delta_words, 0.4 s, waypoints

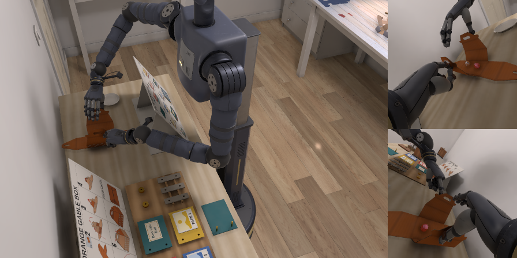R -443 1138 1240, -1 88 -47, -1 -47 -88, 96, tips 15 -13 123, 21 106 124, 4 106 125, -13 106 122, -27 102 104. L -358 1189 1097, -31 94 14, 86 34 -37, 0, tips 32 -78 94, 29 -109 121, 5 -40 64, -10 -37 59, -22 -37 54. Base. Camera 1271, -1 71 71, 100 1 0

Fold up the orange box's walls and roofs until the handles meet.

R right 8 up 6 near 38 tipaway 0t500502501i500500500m500501500r500500500l499503498 L left 8 up 6 away 38 tipaway 0t500500500i500500500m500500500r500500501l500500500 B500500500
